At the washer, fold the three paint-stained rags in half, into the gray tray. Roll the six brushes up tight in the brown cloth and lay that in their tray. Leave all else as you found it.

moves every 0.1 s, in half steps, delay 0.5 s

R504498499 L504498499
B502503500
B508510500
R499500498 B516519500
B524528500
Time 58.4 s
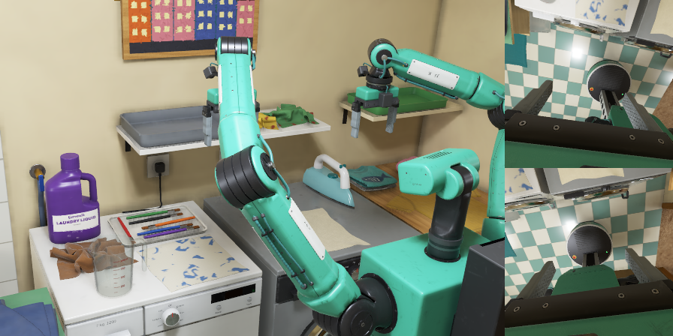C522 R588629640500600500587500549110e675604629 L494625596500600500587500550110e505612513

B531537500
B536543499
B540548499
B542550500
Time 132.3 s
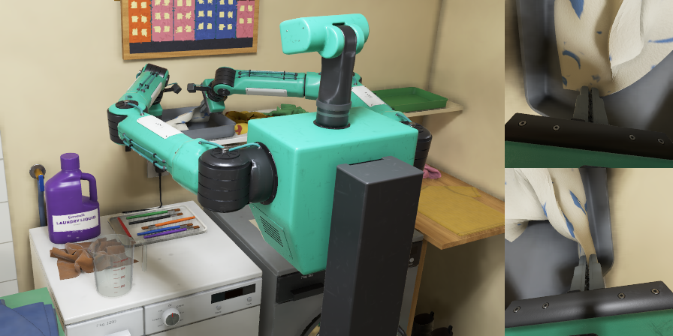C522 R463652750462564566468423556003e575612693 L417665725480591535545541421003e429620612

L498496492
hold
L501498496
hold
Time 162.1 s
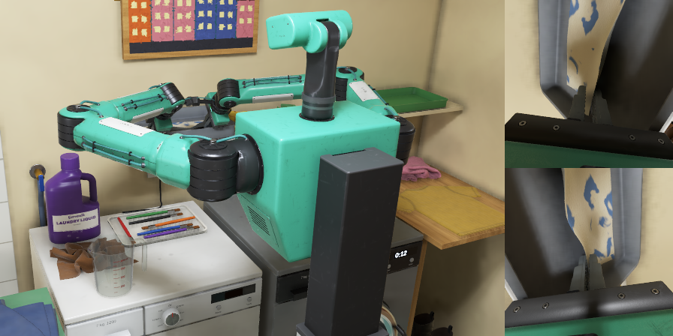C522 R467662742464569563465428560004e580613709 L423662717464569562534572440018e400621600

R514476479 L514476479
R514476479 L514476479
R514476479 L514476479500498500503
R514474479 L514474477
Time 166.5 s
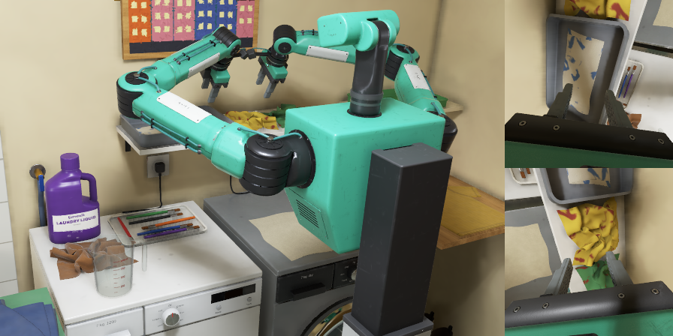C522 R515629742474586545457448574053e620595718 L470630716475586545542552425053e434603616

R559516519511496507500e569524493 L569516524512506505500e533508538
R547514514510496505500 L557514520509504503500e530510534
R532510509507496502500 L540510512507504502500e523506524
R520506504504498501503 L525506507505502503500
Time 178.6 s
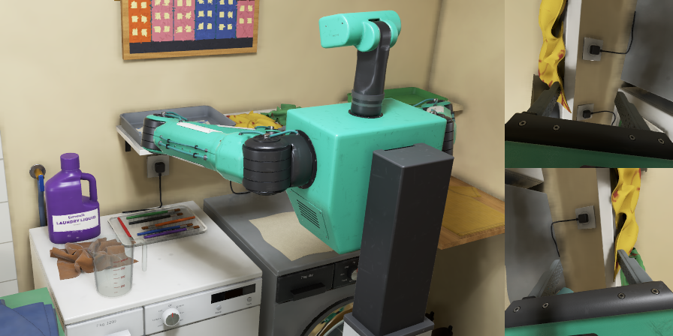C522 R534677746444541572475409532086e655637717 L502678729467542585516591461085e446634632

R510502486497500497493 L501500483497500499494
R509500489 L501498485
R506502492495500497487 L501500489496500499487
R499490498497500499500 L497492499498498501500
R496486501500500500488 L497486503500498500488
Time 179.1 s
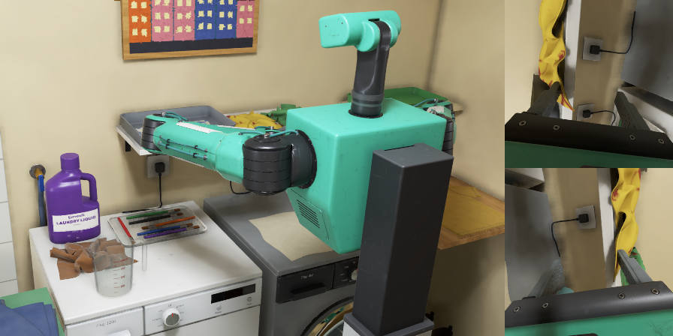C522 R534677745444541572475409532086e656637716 L502678728467542585516591461085e445634632

R496484501 L497486503500500500500
R496484501500500500488 L496484501500500500488
R496484501 L496484501
R496486501500500500487 L497486503500500500488
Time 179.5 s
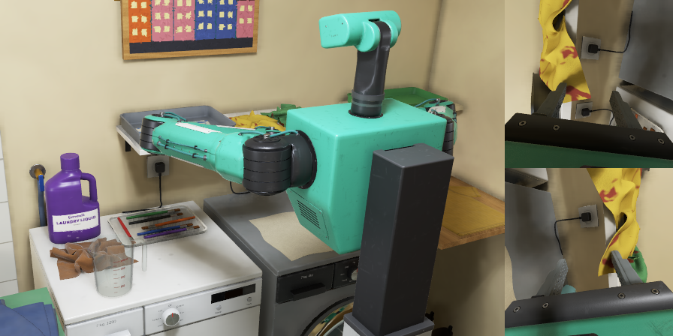C522 R536677744445543571474410534067e657637716 L503677726467543584516590460066e445634631

R496486501 L497486503
R494486502500500500488 L499486503500500500488
R494486502 L497486503
R496486501500500500491 L499486503500500500490e501488502
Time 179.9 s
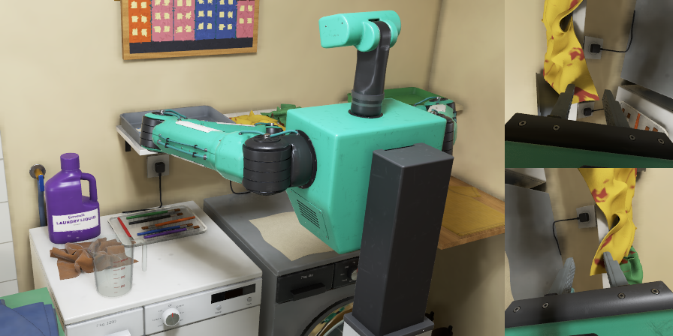C522 R535674745445543571474410534043e657635716 L502675727466543584516590460042e445632631

R496486501 L496486501e503488503
R496486501502500499492 L499486503500500500493
R496488501 L498488501
R497490499 L498490501
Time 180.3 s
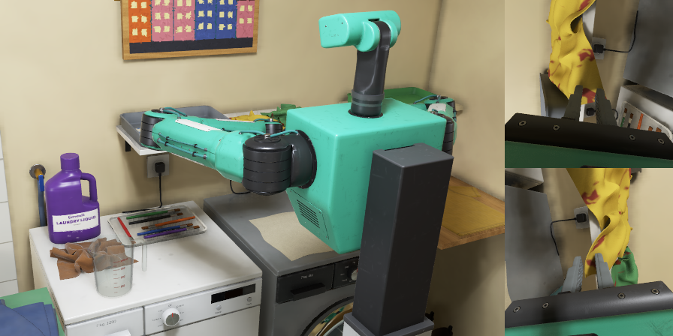C522 R535672746445543571474410534018e656634717 L502672728466543584516590460018e445631632

R497494499
hold
hold
hold
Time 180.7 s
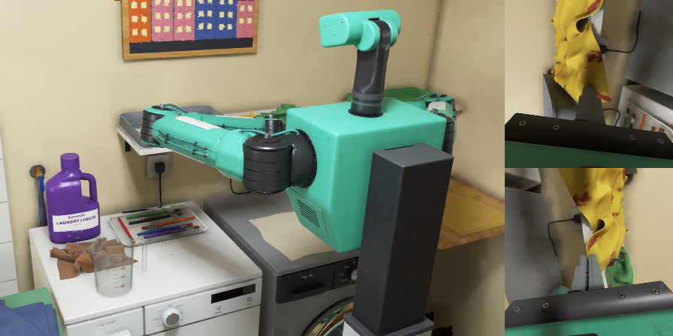C522 R534669747445543571474410534002e656632717 L501670729466543584516590460000e445628632

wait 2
L501498491
L503498482502500499510
L506498473502502499506
L507498468502502499515
L506498473504500501500
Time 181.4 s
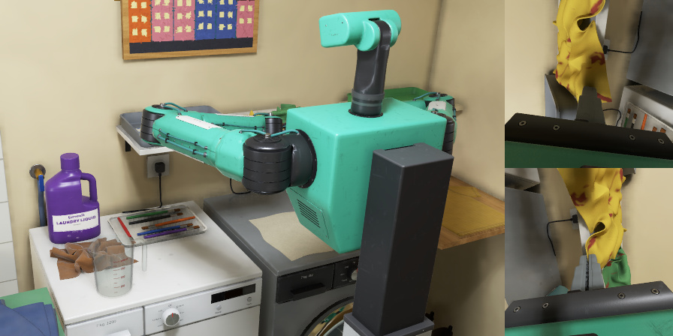C522 R534668747445543571473410534002e655632717 L501668730466543584516590460000e445628632

L505500482507500502531
L501504489509500503500
L499508496510500505522
L497508499512500505500
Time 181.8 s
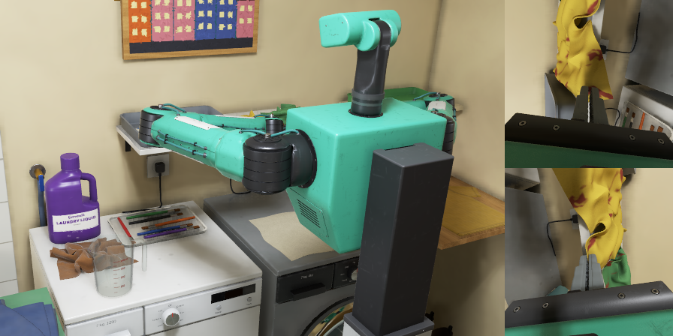C522 R534668747445543571473410534002e655632717 L502668726467543584516590460002e444628631

L498508501512500505522e506508504
L497506499512500505500
L497506499512500505511
L497506499509500503500
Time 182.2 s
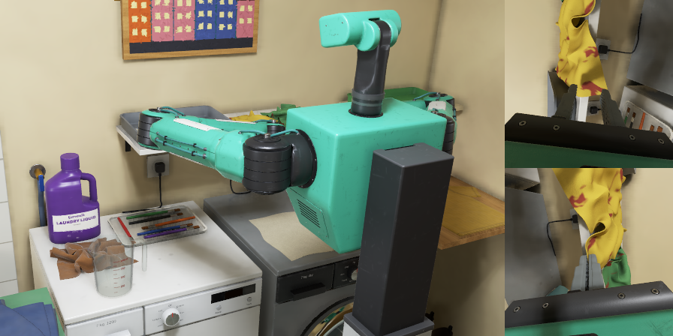C522 R534668747445543571473410534002e655632717 L503669723466537586514593465047e443630630

L499504498508500504500
hold
hold
hold
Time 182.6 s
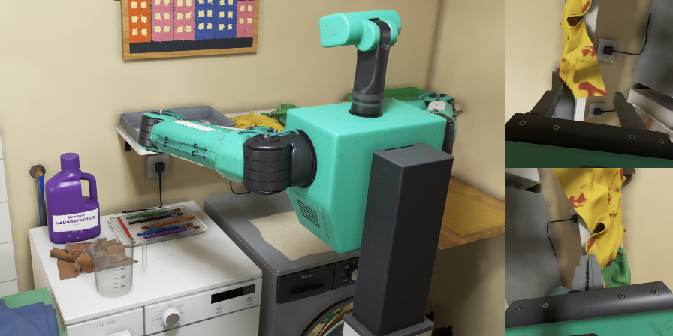C522 R534668747445543571473410534002e655632717 L503671724465529589511596473088e444632630

hold
hold
L499498498
hold
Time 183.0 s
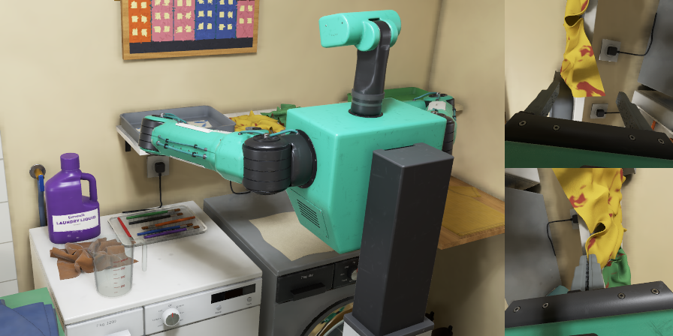C522 R534668747445543571473410534002e655632717 L503672724464524590508597478089e444634631

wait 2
L497500503500500500503
L494502508500500500506
L494502514
L492502520502498499504
L490504522
L490504522499500498500
L488500521
L488498521500500500500
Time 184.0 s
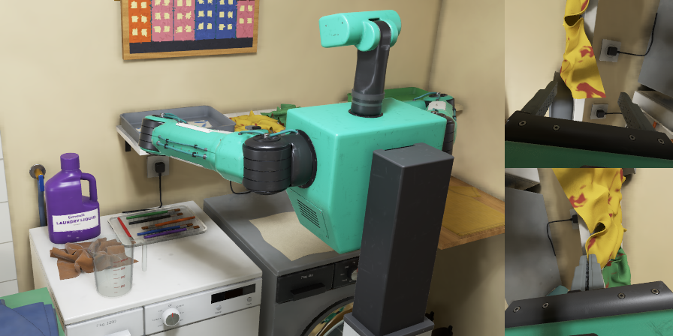C522 R534668747445543571473410534002e655632717 L502672725465524590508597477095e444635631

L488498521e506496506
L488498521e506496506
L488498521e506496506
L488496521
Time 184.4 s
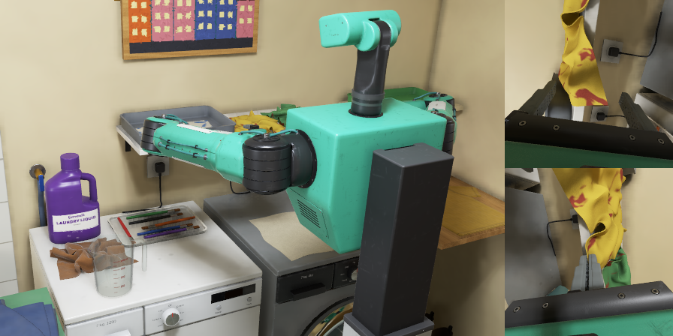C522 R534668747445543571473410534002e655632717 L500673730464524590509597478099e446636632

L488494516
L491492511
L498488501
L505484488500500500497
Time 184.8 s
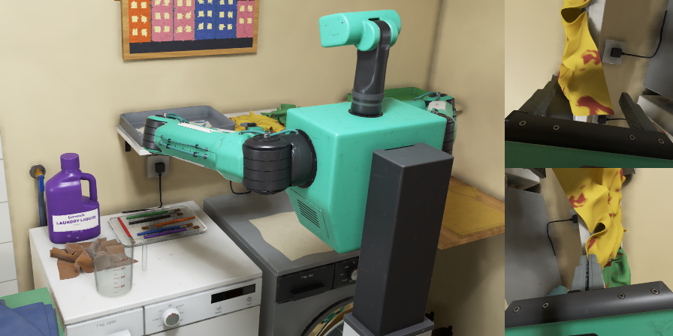C522 R534668747445543571473410534002e655632717 L498673735464524590509597478099e446635633

L508484479
L509488474500500500497
L507492475
L509492474500500500491
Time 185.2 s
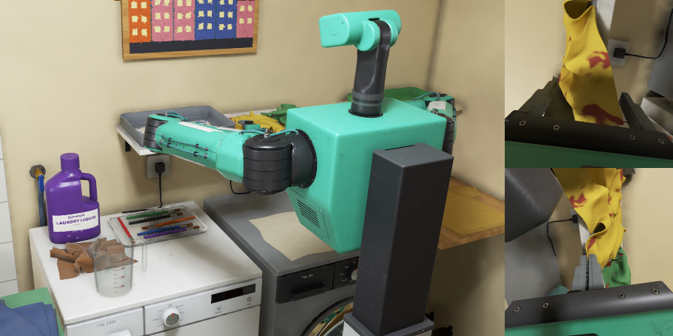C522 R534668747445543571473410534002e655632717 L496673739464524590509597478099e447634633

L510492474
L510492474502500499483e500496500
L511490475
L511488475500500500476
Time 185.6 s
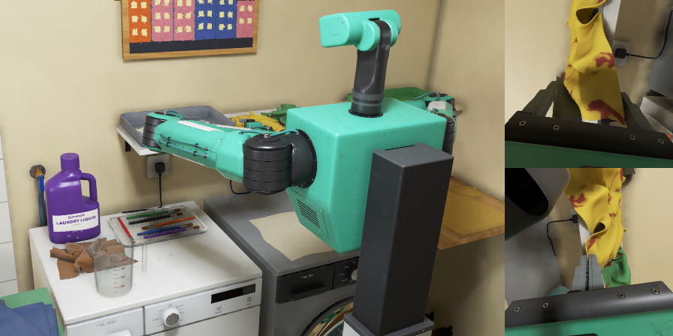C522 R534668747445543571473410534002e655632717 L497670736464524590509597478093e446633632

L512490477
L508490480500498500484
L506492486
L505494488500500500500
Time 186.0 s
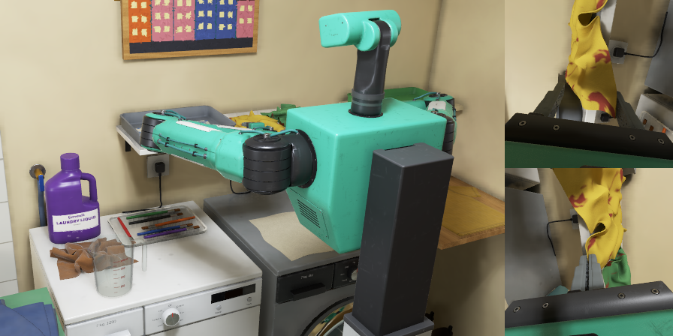C522 R534668747445543571473410534002e655632717 L500669731464524590509597478067e445632632

hold
hold
hold
L499500498500500500495
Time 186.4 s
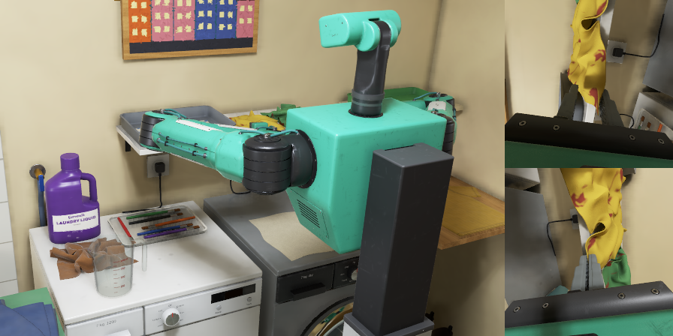C522 R534668747445543571473410534002e655632717 L502667727464524590509597478030e445632631

L499502496500500500486
L501504496
L501506496500500500492
L501506496
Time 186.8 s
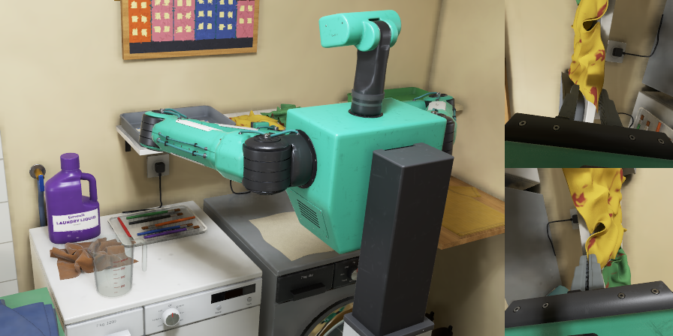C522 R534668747445543571473410534002e655632717 L502666726464524590509597478030e445632631

L501506496502500499493
L501506496
L501506496
hold
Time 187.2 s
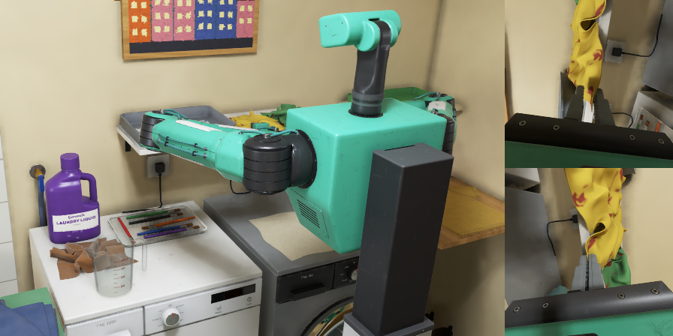C522 R534668747445543571473410534002e655632717 L503667726464524590509597477007e445632631

hold
hold
hold
hold
